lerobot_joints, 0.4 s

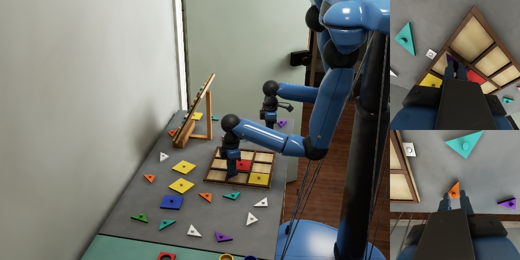R joints -8 -27 131 0 -104 5, 265 -190 847, 0 0 -100, 6 -100 0, 25. L joints -13 2 105 4 -107 34, 434 117 844, -1 -6 -100, 34 -94 5, 10. Torso joints 706. Base. Camera 408 1610 1858, 10 -87 -48, -100 -9 -4
{"right_j1.pos": -8.2, "right_j2.pos": -26.8, "right_j3.pos": 130.8, "right_j4.pos": -0.1, "right_j5.pos": -104.0, "right_j6.pos": 4.8, "right_grip.pos": 27, "left_j1.pos": -13.4, "left_j2.pos": 2.3, "left_j3.pos": 104.8, "left_j4.pos": 3.7, "left_j5.pos": -106.8, "left_j6.pos": 34.2, "left_grip.pos": 11, "t1.pos": 706.3, "forward.pos": 0.0, "left.pos": 0.0, "turn_left.pos": 0.0}

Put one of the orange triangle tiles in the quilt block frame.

{"right_j1.pos": -9.5, "right_j2.pos": -27.8, "right_j3.pos": 128.0, "right_j4.pos": -0.1, "right_j5.pos": -100.4, "right_j6.pos": 6.2, "right_grip.pos": 27, "left_j1.pos": -13.4, "left_j2.pos": 2.2, "left_j3.pos": 103.6, "left_j4.pos": 3.7, "left_j5.pos": -105.5, "left_j6.pos": 34.1, "left_grip.pos": 0, "t1.pos": 706.3, "forward.pos": -0.1, "left.pos": 0.1, "turn_left.pos": 0.0}
